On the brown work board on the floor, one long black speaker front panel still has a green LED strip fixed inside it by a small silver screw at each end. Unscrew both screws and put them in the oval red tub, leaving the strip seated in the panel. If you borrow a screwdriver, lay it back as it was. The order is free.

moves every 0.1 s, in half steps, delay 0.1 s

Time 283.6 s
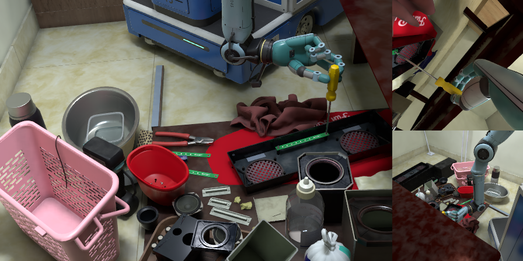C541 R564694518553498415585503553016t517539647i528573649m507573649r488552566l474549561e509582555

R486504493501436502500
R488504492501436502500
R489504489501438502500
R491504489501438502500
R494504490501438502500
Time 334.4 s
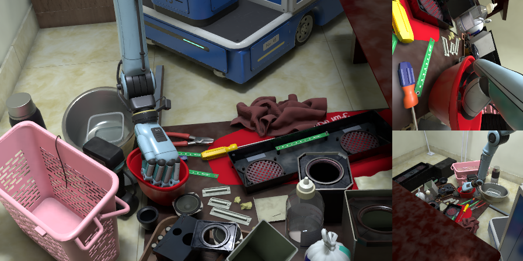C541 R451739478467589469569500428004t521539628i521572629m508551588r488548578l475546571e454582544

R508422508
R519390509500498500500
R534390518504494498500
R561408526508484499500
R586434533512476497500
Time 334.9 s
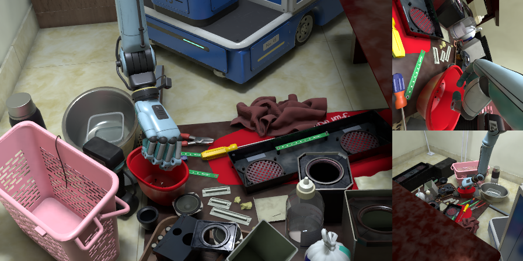C541 R455721480468589468571500429004t521539628i521572629m508551588r488548578l475546571e455565541

R601464540516472496500
R607484538516470496500
R609496537517468495500
R611504536517466495500
R610510534517464493500
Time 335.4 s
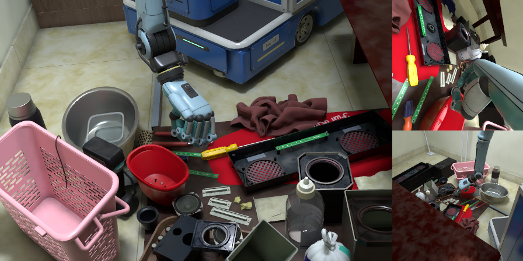C541 R478715488476593472584505447004t521539628i521572629m508551588r488548578l475546571e465552538

R611516536517464493500
R610516534517464493500
R612516535517464495500
R612516535517464495500
R612518533517462495500
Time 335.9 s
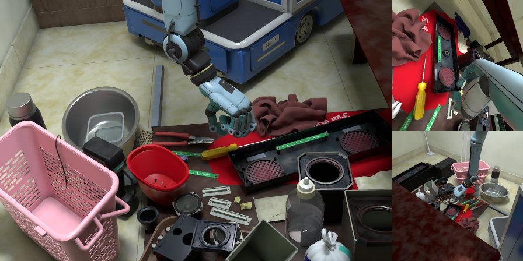C541 R502718496486597478596507472004t521539628i521572629m508551588r488548578l475546571e478553534

R617520535519462494500
R621520536518460492500
R620518537518460492500
R615518536519462494500
R612518535517464495500
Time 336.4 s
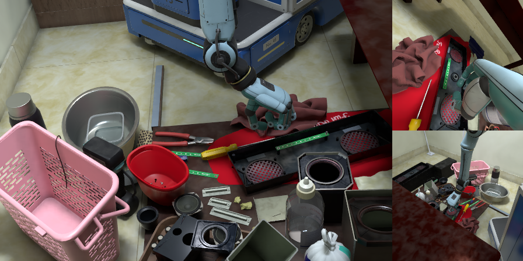C541 R528722504495599488600505502004t521539628i521572629m508551588r488548578l475546571e495557531

R612518533517466495500
R609520532515470494500
R608524530511476495500
R609530532509482496500
R606534531
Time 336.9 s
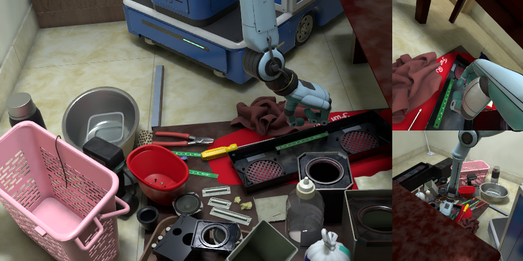C541 R552727511499600498597501525004t521539628i521572629m508551588r488548578l475546571e513565533

R575540523
R538544512
R510540502499500498500
R502532499
R500522500
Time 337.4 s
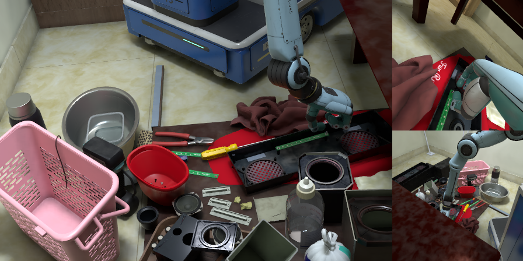C541 R564736515500600500596500528004t521539628i521572629m508551588r488548578l475546571e522576538

R500514500
hold
hold
hold
R498506501
R499512503
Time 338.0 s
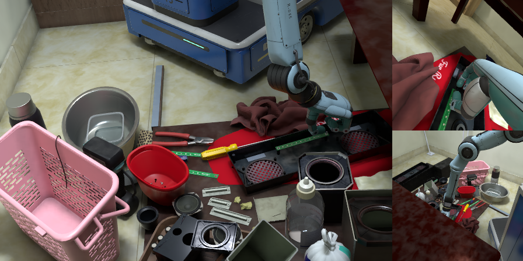C541 R564738515500600500596500528004t521539628i521572629m508551588r488548578l475546571e522579539

R499514503
R500510500
hold
hold
R500502500
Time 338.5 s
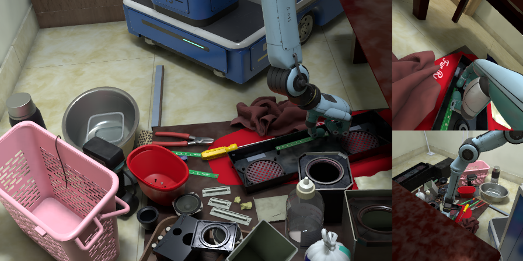C541 R564740516500600500596500528004t521539628i521572629m508551588r488548578l475546571e522582540

Rt500503500i500497500
Rt500505500i500496500
Ri500496500
Rt500503500i501495500
Rt500503500i501495500
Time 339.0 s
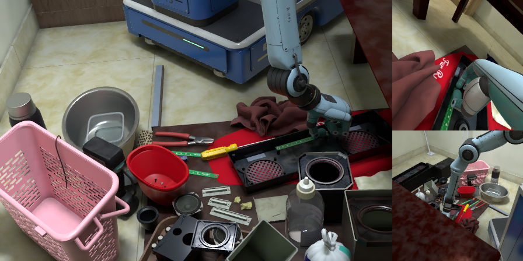C541 R564741516500600500596500528000t521544628i522569630m508551588r488548578l475546571e522582540

Ri501495500
Rt500503500i500495500
Rt500499500i500499500
Rt500502498i500498498m500500498r500500498l500500498
Rt501503498m500500496r500500496l501500497
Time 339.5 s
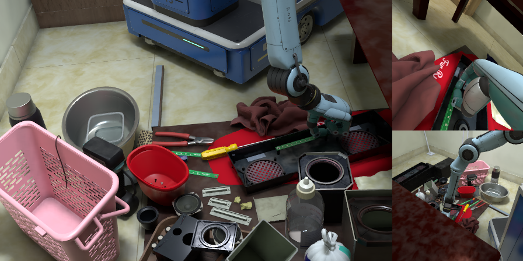C541 R564740515500600500596500528000t520545628i522564630m508551588r488548578l475546571e522582540

Rt501504498i501496498
Rm500500496r500500497l501501497
Rm500500496r500500497l501500497
Rm500500496r500500497l500500497
Rm500500496r500501497l500500497
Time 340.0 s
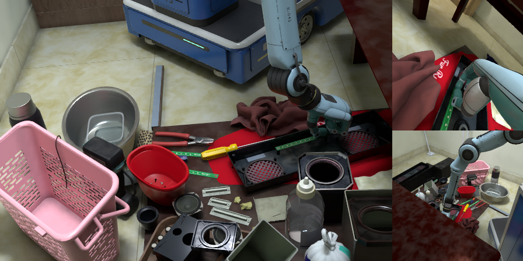C541 R564740516500600500596500528000t521546627i523563629m508552581r488548572l475547566e522582540

Rm500500497r500501497
hold
Rm500501498r500501498l500501498
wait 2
R498498501
R498494501
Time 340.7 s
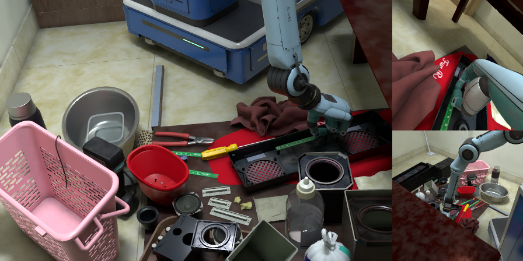C541 R564740515500600500596500528000t521546627i523563629m508553577r488550569l474548562e522582540

R500488500
R502482499
R502474499
R500468500
R498462501
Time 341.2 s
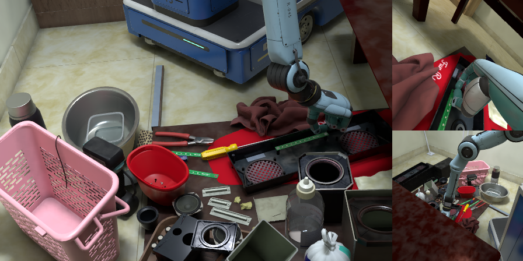C541 R564737515500600500596500528000t521546627i523563629m508553577r488550569l474548562e522579539

R500458500
R500468500
hold
hold
R500500500
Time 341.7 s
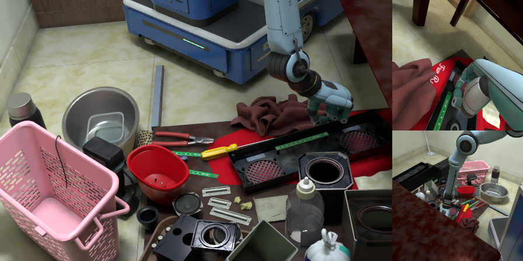C541 R564730516500600500596500528000t521546627i523563629m508553577r488550569l474548562e523571537

hold
R495498498
R463490490496510502500
R428480478493520503500
R403474471488528503500
R395472468486528504500
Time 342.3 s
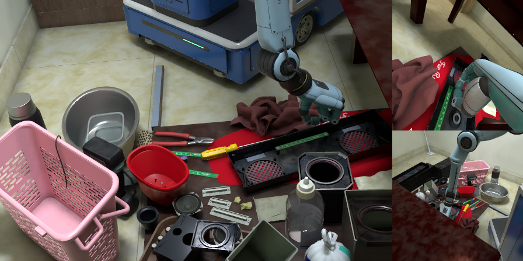C541 R557728513499600497598501521000t521546627i523563629m508553577r488550569l474548562e519568536

R392472470486528504500
R394472469487530505500
R396474470487528505500
R403476471487528505500
R401476470487528505500
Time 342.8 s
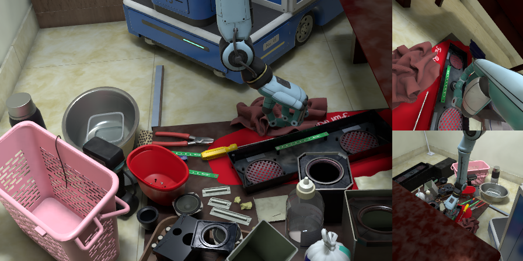C541 R533722505495599488600505499000t521546627i523563629m508553577r488550569l474548562e503558532

R398474469487528505500
R394474469487530505500
R394478469487530505500
R393484467485532506500
R393488467485534506500
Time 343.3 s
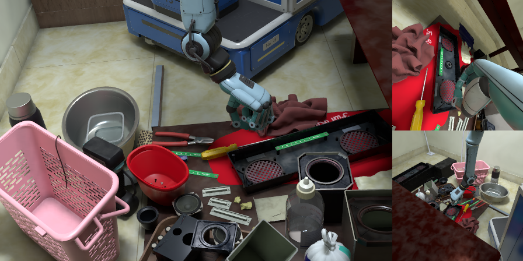C541 R510717498489597480597506476000t521546627i523563629m508553577r488550569l474548562e487552533

R392490465483534507500
R391494468483536505500
R390496466483536505500
R390498466483536507500
R391498463483536507500
